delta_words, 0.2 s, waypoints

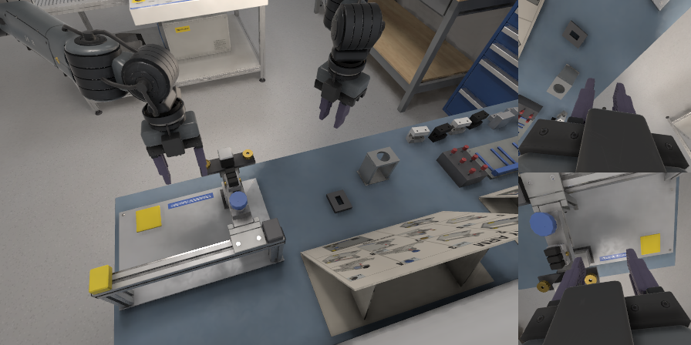R -160 460 327, 4 98 -20, -96 -1 -28, 63. L 162 454 475, 0 100 0, -72 0 69, 31. Base. Camera 1500, -1 82 57, 100 2 0

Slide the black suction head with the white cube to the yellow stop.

R right 33 up 11 away 23 tipaway 3 cw 1 tipleft 1 open 1 L right 0 B500500500
